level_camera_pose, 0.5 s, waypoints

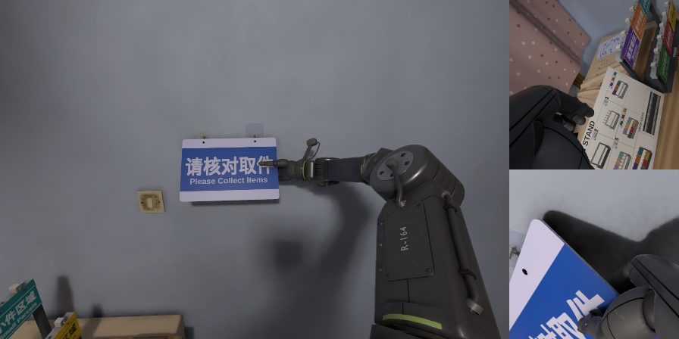R 18 212 702, -99 -12 -4, -8 40 91, 0, tips 13 35 103, 18 44 105, 5 43 103, -10 40 101, -22 39 91. L -437 292 -255, 0 100 -1, 77 0 -64, 81, tips 13 10 103, 18 -89 104, 3 -90 105, -11 -90 102, -24 -88 86. Base. Head -50 18. Camera 873, -1 31 95, 100 2 0
R505553425401488496492540591000t500500500i500500500m500500500r500500500l500500500 L391573186500600499577500436081t500500500i500500500m500500500r500500500l500500500 B500500500 E500500

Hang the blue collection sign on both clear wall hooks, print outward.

R504557428401488496492532594000t501537474i496472482m500493496r501496498 E501501
